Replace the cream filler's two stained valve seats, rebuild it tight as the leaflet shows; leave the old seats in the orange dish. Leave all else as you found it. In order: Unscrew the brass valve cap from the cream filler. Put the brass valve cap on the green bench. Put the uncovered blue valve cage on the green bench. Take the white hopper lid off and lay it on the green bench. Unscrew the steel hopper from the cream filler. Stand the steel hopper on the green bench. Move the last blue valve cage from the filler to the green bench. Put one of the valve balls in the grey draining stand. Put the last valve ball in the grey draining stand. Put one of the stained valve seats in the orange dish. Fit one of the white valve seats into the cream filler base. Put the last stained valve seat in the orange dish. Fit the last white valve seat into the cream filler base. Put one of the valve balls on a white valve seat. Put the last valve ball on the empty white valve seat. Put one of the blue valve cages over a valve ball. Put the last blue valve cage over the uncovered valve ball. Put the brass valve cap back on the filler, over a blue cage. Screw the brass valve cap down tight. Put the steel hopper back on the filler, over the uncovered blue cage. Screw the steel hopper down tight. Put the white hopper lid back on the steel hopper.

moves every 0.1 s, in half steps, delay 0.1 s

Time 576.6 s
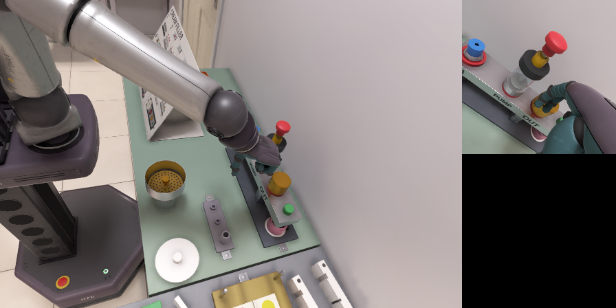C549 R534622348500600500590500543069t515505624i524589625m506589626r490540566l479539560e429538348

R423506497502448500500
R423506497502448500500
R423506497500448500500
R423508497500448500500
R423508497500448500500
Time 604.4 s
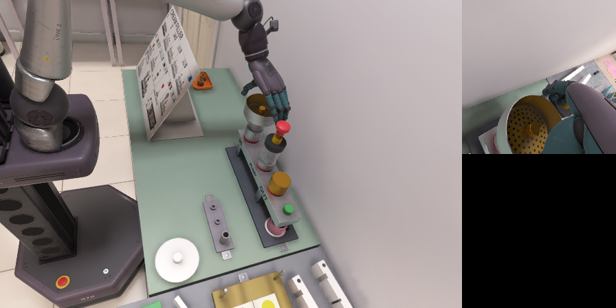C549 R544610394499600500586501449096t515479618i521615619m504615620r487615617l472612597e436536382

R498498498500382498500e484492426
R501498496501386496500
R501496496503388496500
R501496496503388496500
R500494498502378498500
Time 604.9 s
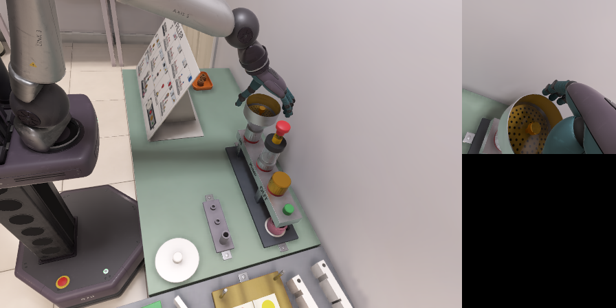C549 R544611394499600499597502523096t515479618i521615619m504615620r487615617l472612597e435535368

R500494498502364498500
R498494498504352499500
R498494498506346499500
R498496498506356499500
R499496496504374501500t500502501i500498502m500498502r500497502l500498502
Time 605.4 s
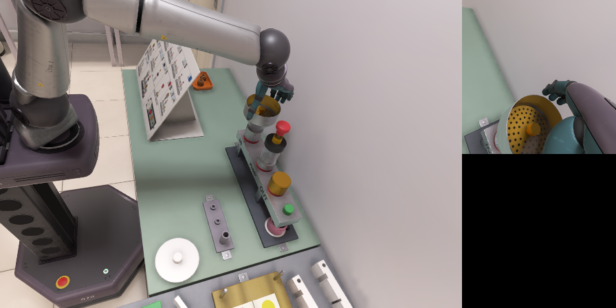C549 R545610394500600498542502591096t515478618i521615619m504615620r487615617l472612597e453547351

R497498495504408501500t500511506i500489506m500488505r500487505l500490507
R496500497502442500500i500488507
R496500497502490500500t500512505i500486505m500488503r500488503l501489507
R496500499500532502500t500512502i500493502m500490501l501493504
R498500498500578502500t500499499i500501499m500494500r500496500l500497501
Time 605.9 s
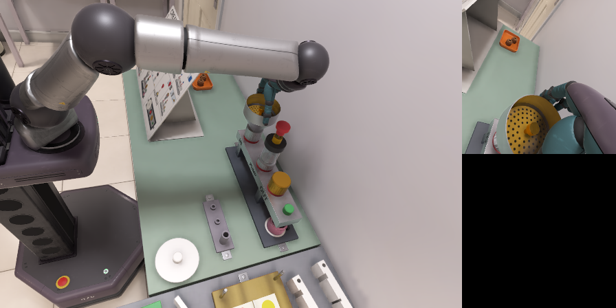C549 R545610394501600501496499600096t515488623i522605624m504602625r487601622l472601604e462554349

R498502498500616502500t501503501i499497501m500499500r500497500l500498501
R497502495498640500500t501522505i499487504m500495501
R497502495498654500500t502543504i499477505m500490501
R497502495500650500500t502554500i499472504m500486500
R497504495500638498500t503552500
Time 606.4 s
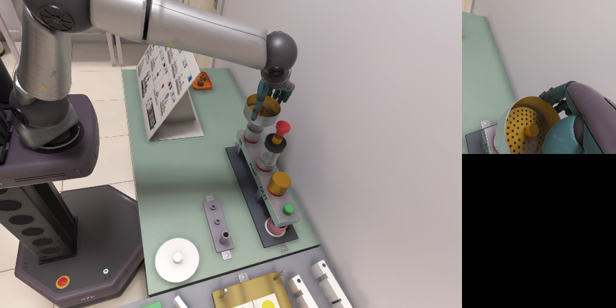C549 R545610394499600499567501575096t514490623i521604625m504601625r487598622l473597606e442539359

R496504497500626498500t503551500i499471504m500485500
R498504498500618498500m500483500
R498504498500614498500r501494501
R498502498501614496500
R500502498501620496500
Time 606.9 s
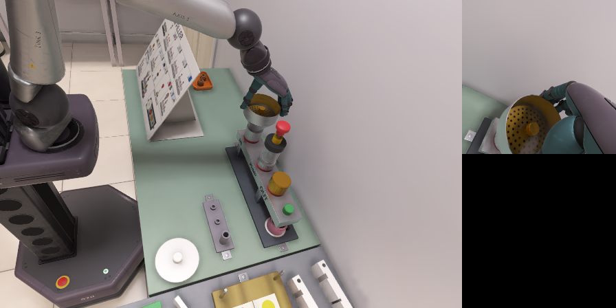C549 R544610394498600500600502503096t514492624i522604625m504602625r487597622l473597606e434535376

R500502498499626496500t503544501i498473505m501484501r500496500
R500502498499622496500t501520503i499488503m500493501r500498500
R500502498496612497500t500499500i500501500m500501500r500501500e552526559
R498502498498586498500t499498500i500502500m500503500r500503500l500502499
R498502498498558498500t500497499i500504498m500505499r500505500l500504498
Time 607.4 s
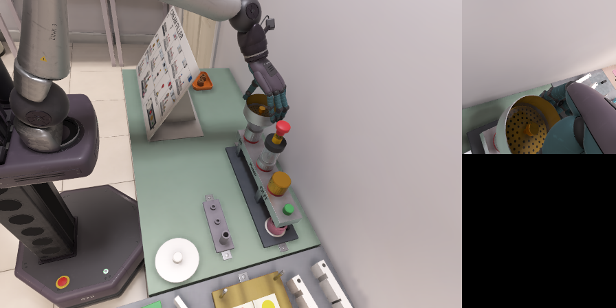C549 R545610394499600501574501433096t514489623i522606624m504602625r487597622l473597606e440538387

R498502498498514498500t501492496i500511494m500513495r500517495l500512493
R498500498498470500500t501488493i500510494m500511495r500516495
R499498496500428500500t501491494i500506496
R497498495500396500500t500497497i499500499r501505498l500505496
R496498497502380498500t502501501l499504497
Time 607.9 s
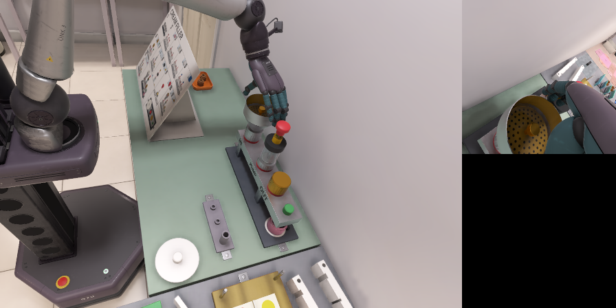C549 R545610394499600500578501437096t515478617i522616618m504615620r487614617l472609599e438536384

R496498497500378498500t500501501
R498496498500382498500t502500500
R500496498501386496500t499500500
R500496498501388496500
R500496498503386496500
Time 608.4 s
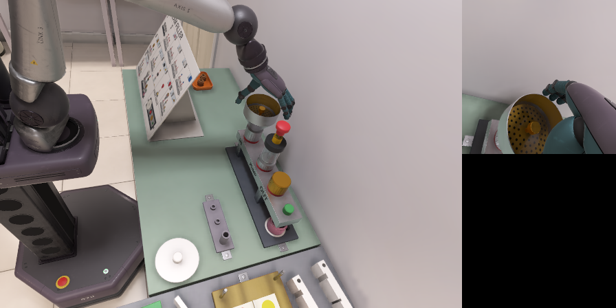C549 R544611394498600499599502510096t516479618i521615619m504615620r488616617l472611597e434535372

R500496498502376498500e556532403
R500494498504364499500
R500494498504352499500
R500494498506346499500
R499494496506358499500
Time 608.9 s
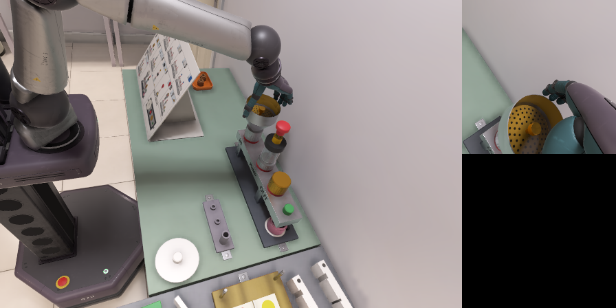C549 R544611394499600498558502581096t515479618i521615619m504615620r488616617l472611597e449544354

R499496496504378499500t500503501i500498501m500496502r500495503l500496503
R497498495504412501500t500511506i500490506m500488505r500486505l500486509
R496500497502444500500m500488505
Rt500511505i500490505m500489503r499488502
Rt500511502i500488502m500493501l501498501
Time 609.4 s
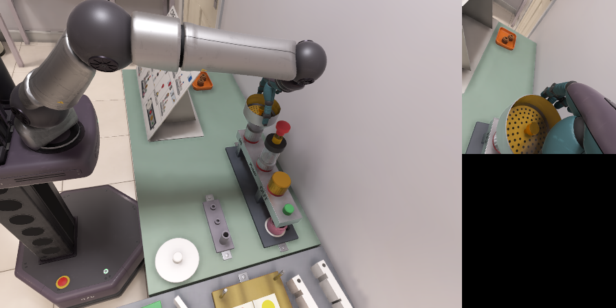C549 R545610394500600500494500600096t515488623i521607624m504605625r488603622l472599605e464556349

Rt500503501i500498501m500498501r500498500l500502499
Rt501522504i500490503m501493501
Rt502541502i500481504m501487501
Rt503551499i500473504m501484500
R498500502500502500500i499472505
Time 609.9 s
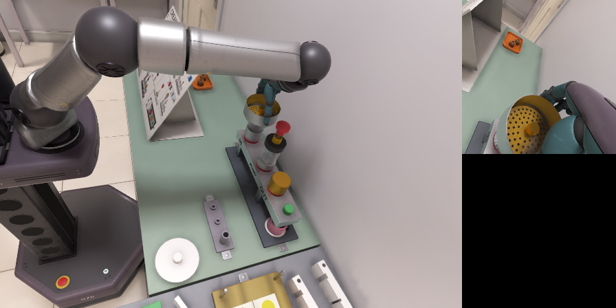C549 R545610394500600500491500600096t515493624i521606624m504603625r488600622l472599605e464556349

R498500502500522500500t503551499i499469505m501479500r500497500l500498501
R497500504500550500500i499468505
R497500504500582500500i499467505
R496502501500606500500r500493501
R496502501500614500500
